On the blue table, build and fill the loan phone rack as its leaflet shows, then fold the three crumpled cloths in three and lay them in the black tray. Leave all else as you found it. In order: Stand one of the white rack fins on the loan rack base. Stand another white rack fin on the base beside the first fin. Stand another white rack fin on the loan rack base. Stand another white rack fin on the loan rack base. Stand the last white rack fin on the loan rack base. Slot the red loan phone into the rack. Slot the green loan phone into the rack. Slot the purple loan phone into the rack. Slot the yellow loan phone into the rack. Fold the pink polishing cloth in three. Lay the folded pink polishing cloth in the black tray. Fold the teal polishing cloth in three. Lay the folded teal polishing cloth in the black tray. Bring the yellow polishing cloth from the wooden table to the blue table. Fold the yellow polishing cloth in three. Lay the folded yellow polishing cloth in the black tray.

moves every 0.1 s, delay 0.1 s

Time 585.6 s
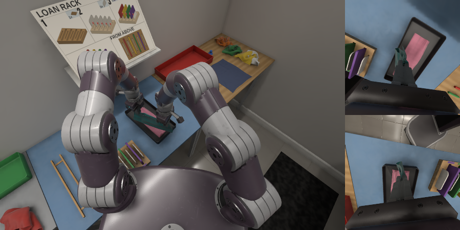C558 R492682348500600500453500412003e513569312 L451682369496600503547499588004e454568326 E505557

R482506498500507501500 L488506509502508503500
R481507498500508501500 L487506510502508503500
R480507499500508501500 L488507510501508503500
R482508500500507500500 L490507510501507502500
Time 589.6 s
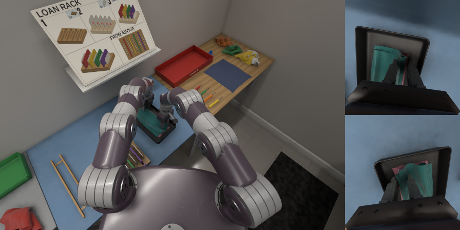C558 R488714366490599490432486428028e514608327 L455714398482598498568514572029e461616342 E505557

hold
hold
R501500500500500500496 L502501500501500501494
R502500500500500500491 L503503501501500502487
R503500501501500499500 L503503502502500501500
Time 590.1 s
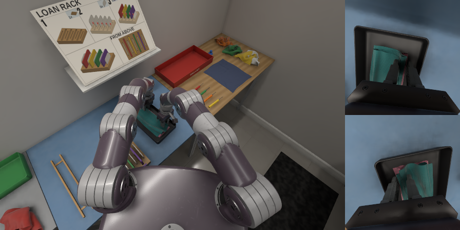C558 R488714366490599490432486428019e515608327 L455715398481598499568514572015e461616342 E505557

R503500501502500499497 L503501502502500499497
R502499500502500499500 L503500501502500498500
R502496500502500498500 L503497501
R502490500502500498500 L503491500502500499500
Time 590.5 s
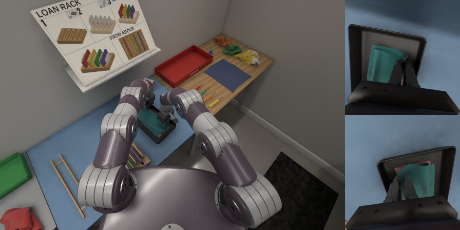C558 R489714367492599492432489428016e514608327 L456716399482598501568511572013e462618342 E505557

R501485499502500498500 L502484499502500498500
R501479497502500498500 L501478496503500498500
R501477496502500498500 L500476494503500498500
R501485497502500498500 L500483496
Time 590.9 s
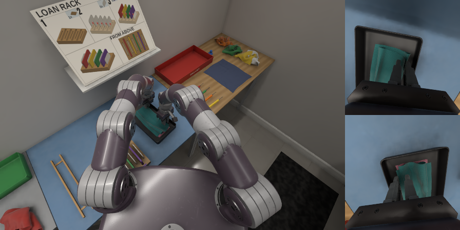C558 R489707366495600495431493428016e513601326 L457709399485599505569507572013e461609342 E505557

R500494498 L500494498500500499500
hold
hold
R502494498501500500510 L501496496501500499512
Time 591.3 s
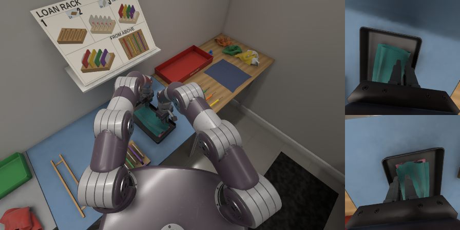C558 R489705366497600496431495427016e513597325 L456707398486599506569505573013e461604341 E505557

R502487496502500499522 L500493493502500499524
R502483494502500498500 L500490490502500498500
R503482494502500497500 L500490490503500497500
R503488497502500498500 L500493494
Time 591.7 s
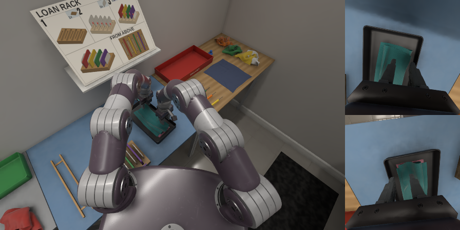C558 R490700365499600499431498427038e512592324 L456704396489599509569501573037e460599340 E505557

hold
R501500499 L501499499
hold
R501498498500500500503 L501498498500500500503
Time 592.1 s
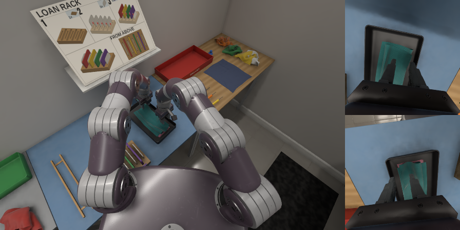C558 R490698365500600500431500427038e512589322 L456703395490599510569500573037e459596340 E505557

R502495497 L501495493499500499500
R504492497500499500508 L501490487498499497511
R507486497500498500500 L501484480496498495500
R510481496500497500509 L501480473494497494507
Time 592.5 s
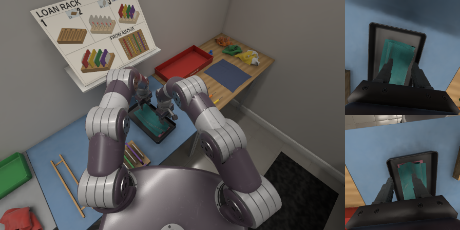C558 R491696364500600500432500427049e513587322 L456700391493599507568499573051e459593339 E505557

R512478495500496500500 L500478469494496495500
R512478495500496500509 L499478468496496496506
R512479496500495500500 L499479467498496498500
R512481497500494500503 L498479467499496499505
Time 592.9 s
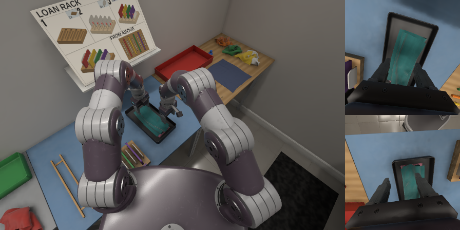C558 R496687363500600500437500423067e516579320 L456691379500600501564499577064e456581334 E505557

R511485498500495500500 L498480468499496500500
R507490498500497499500 L498482470499496500500
R504495499 L498485476
L499490484499498500500
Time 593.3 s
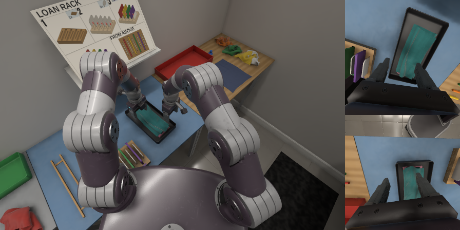C558 R499681362500600500442500419070e519573319 L454683366500600501559499581069e455569327 E505557

L500495492
hold
hold
L501499498
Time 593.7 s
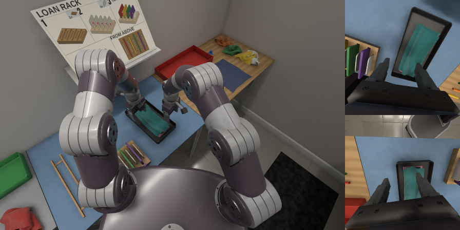C558 R499681362500600500442500419070e519573319 L454681364500600500558500581069e454565324 E505557

hold
B503493500
B507482500
B512469500
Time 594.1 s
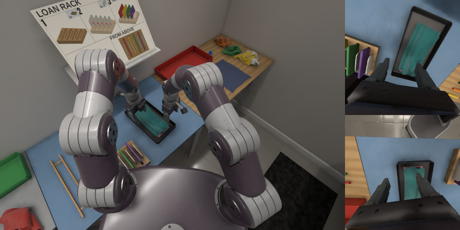C558 R500681363501600500442501419070e520573319 L455681364501600500558500581069e455565324 E505557

R506500500 B516459500
B520450500
B522445500
B523443500
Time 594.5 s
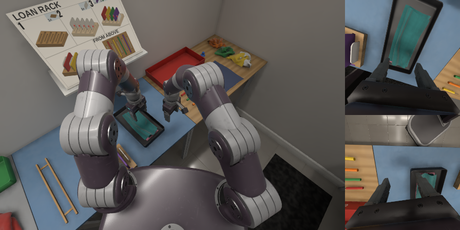C558 R500681362500600500442500419070e517573318 L455681364500600500558500581069e452565323 E505557

B522445500
B520449500
B517456500
B514466500
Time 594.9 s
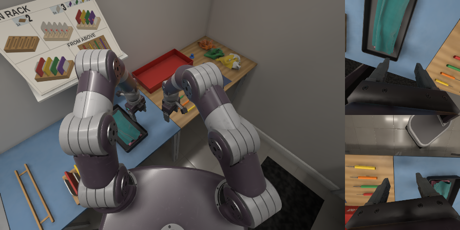C558 R499681362500600500442500419070e515573317 L454681363500600500558500581069e451565323 E505557

B509478500
B504491500
B503496500
B507493500
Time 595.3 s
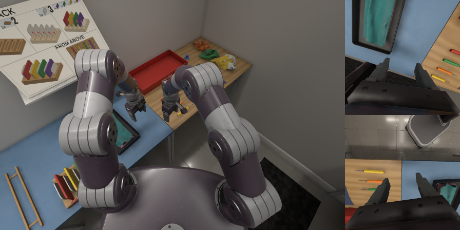C558 R498681362500600500442500419070e517573318 L453681363500600500558500581069e452565323 E505557

B513487500
B520481500
B526475500
B530469501
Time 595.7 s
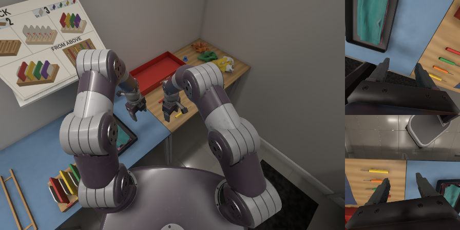C558 R500681363501600500442501419070e519573318 L455681364500600500558500581069e454565324 E505557

B534465501
B539462501
B542458500
B545455500
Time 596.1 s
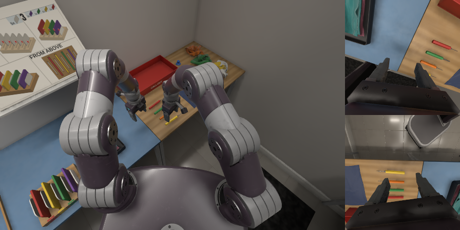C558 R500681363501600500442501419070e517573317 L454681364500600500558500581069e453565323 E505557

L502499500 B547453501
B549452501
B549451500
B549451500
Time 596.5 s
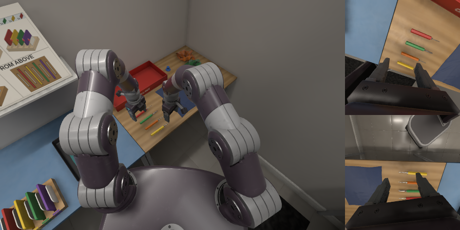C558 R499681362500600500442500419070e516573316 L454681363500600500558500581069e451565321 E505557

B548452501
B547453501
B544456500
B541459500
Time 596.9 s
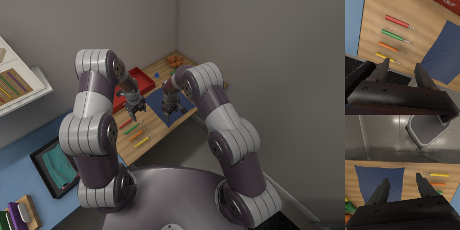C558 R499681362500600500442500419070e516573316 L454681363500600500558500581069e451565321 E505557

B538462501
B534466501
B529471500
B524476500
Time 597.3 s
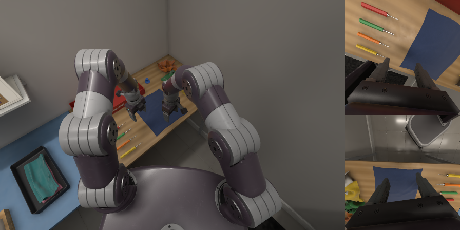C558 R499681362500600500442500419070e516573316 L454681363500600500558500581069e452565322 E505557

B519481500
B513487500
B507493500
B505496500
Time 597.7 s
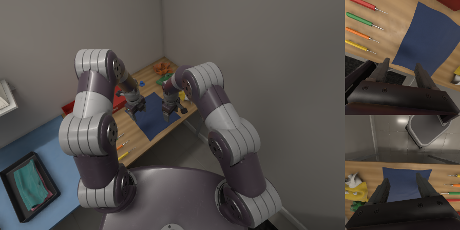C558 R499681361500600500442500419070e518573317 L453681363500600500558500581069e453565322 E505557

B511495500
B523489501
B535483500
R505502505499500501500 B545478500
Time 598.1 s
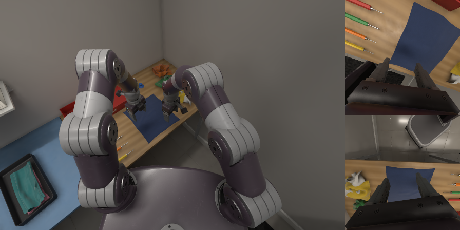C557 R500681364501600501442501419070e520573320 L455681365501600501558499581069e455565325 E505557

B552476500
B554474500
B552475500
B547477500
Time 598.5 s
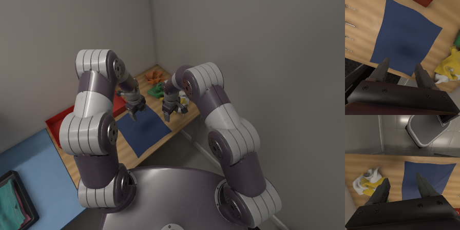C558 R499682362500600500442500419070e517573315 L454682363500600500558500581069e452565320 E505557

B540481500
B530486500
B518492500
hold
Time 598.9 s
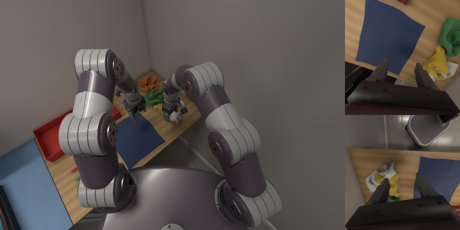C558 R499681361500600500442500419070e517573316 L453681362500600500558500581069e453565321 E505557

hold
hold
hold
hold
